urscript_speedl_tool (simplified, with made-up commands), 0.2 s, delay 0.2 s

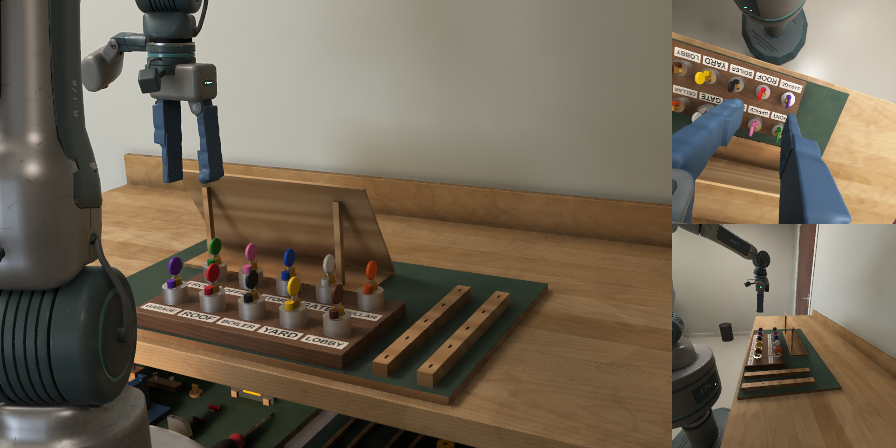R -231 279 1155, -5 100 -6, -87 -1 50, 50. Camera 498, -1 30 95, 100 5 0

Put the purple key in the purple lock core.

speedl(in_tool([-0.005, -0.027, 0.012, -0.01, -0.09, 0.00]), a=5)
rq_move(113)
